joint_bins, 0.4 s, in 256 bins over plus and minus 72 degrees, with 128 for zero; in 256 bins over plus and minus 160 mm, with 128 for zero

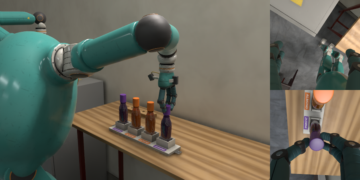R joints 94 115 -77 129 101 -75 26, 353 -399 176, 3 0 -100, 99 17 3, 19, tips 0 -17 145, 12 19 146, -12 19 146. L joints 95 137 -61 131 -58 91 -39, 258 430 296, -1 0 -100, 49 -87 0, 126, tips 0 75 145, 12 -74 147, -12 -74 147. Torso joints 424. Base. Camera -402 -961 501, 69 67 -26, 70 -72 0

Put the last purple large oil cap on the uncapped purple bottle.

123 126 134 128 127 125 218 9 128 128 128 128 128 128 128 128 128 128 128 128 128 128 128 128 255 128 128 128 128 128 128 128 128 128 128 128 128 128
